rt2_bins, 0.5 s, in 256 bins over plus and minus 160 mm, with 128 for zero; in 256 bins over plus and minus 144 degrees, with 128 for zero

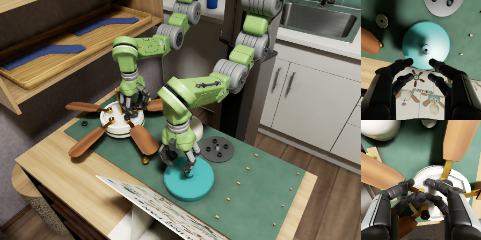R 505 18 109, 0 0 -100, 99 16 -1, 20, tips 19 -20 145, 18 17 146, -18 19 146, -18 -19 147. L 535 349 139, 0 0 -100, -50 87 0, 31, tips 19 23 146, 18 -24 147, -18 -23 146, -18 24 147. Base. Camera 812 760 786, -41 -59 -69, -81 59 -3

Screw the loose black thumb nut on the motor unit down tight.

0 128 128 128 128 128 128 187 128 126 128 128 132 128 128 132 129 128 123 128 128 128 128 128 128 128 192 128 128 128 128 128 128 128 128 128 128 128 128 128 128 128
